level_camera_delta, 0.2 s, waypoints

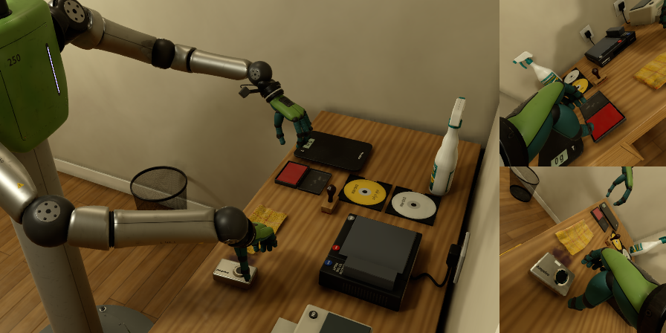R -9 871 856, 14 99 -5, 29 1 96, 80, tips 15 -1 125, 21 94 125, 4 94 125, -13 95 122, -28 94 107. L 107 820 1286, 9 98 -19, -78 18 60, 44, tips 15 -17 124, 21 -76 125, 4 -76 126, -13 -77 121, -28 -79 109. Camera 933, -1 58 82, 100 2 0

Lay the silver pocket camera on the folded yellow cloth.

R486500502502500505500t500500500i500500500m500500500r500500500l500501499 L500500500500500500501t500500500i500500500m500500500r500499500l500500500
